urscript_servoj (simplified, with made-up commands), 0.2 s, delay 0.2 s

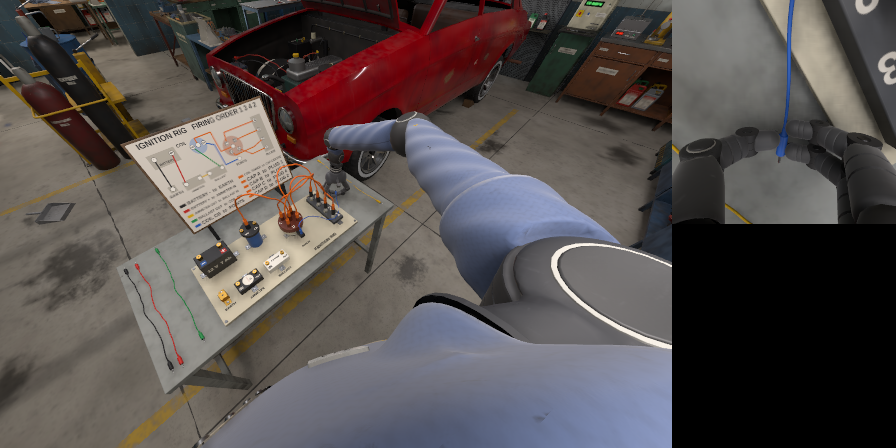R joints 75 29 -110 46 -61 9 39, 945 -423 822, 1 1 -100, 31 95 1, 5, tips 0 -16 158, 15 11 160, -15 12 160. Torso joints 914. Base. Camera 126 -39 1722, 55 -26 -79, -43 -90 0
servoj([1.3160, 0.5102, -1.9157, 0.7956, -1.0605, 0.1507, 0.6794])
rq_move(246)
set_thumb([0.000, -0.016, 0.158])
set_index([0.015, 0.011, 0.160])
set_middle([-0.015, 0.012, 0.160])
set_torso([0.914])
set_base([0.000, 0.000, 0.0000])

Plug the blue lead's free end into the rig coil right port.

servoj([1.3135, 0.5101, -1.9165, 0.7947, -1.0589, 0.1506, 0.6787])
rq_move(255)
set_thumb([0.000, -0.008, 0.154])
set_index([0.015, 0.005, 0.157])
set_middle([-0.015, 0.005, 0.156])
set_base([0.000, 0.000, -0.0004])
